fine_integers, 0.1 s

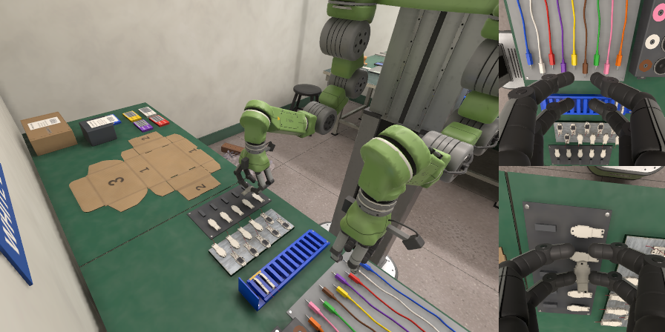R 435 -207 65, 1 -1 -100, -12 99 -1, 13, tips 19 -15 131, 18 14 130, -18 15 131, -18 -15 131. L 505 172 163, 0 0 -100, 100 0 0, 18, tips 18 17 147, 18 -17 146, -18 -17 146, -18 17 146. Base. Camera 897 277 636, -55 -60 -59, -75 66 2
43458,-20684,6465,-1951,31309,-125,1315,1878,-1466,13063,1842,1449,13014,-1842,1495,13102,-1842,-1476,13105,50498,17187,16259,22234,22162,-36,1798,1842,1704,14668,1842,-1694,14643,-1842,-1693,14643,-1842,1699,14643,0,0,0

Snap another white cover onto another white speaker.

44037,-18335,6964,4612,31086,-84,1317,1878,-1439,13035,1842,1473,13028,-1842,1391,13029,-1842,-1297,13019,50503,17193,16252,22224,22152,-30,1831,1842,1702,14693,1842,-1726,14654,-1842,-1726,14654,-1842,1731,14653,6,-2,-1
